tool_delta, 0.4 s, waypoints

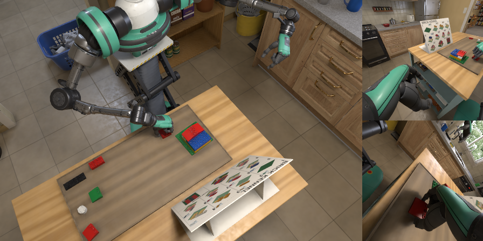R -118 1098 583, 4 98 -18, 87 5 50, 32, tips 15 14 124, 15 78 126, 6 44 74, -10 40 66, -21 39 60. L 371 954 877, -56 82 -12, -21 0 98, 38, tips 15 -10 124, 15 -84 125, 6 -43 74, -10 -40 66, -21 -39 59. Base. Camera 2014, -3 86 50, 100 4 0

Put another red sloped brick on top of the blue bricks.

R498499490501500500483t500504500i500494499m500500500l500500500 L499500500500500500501t500500500m500500500r500500499l500500500 B500500500
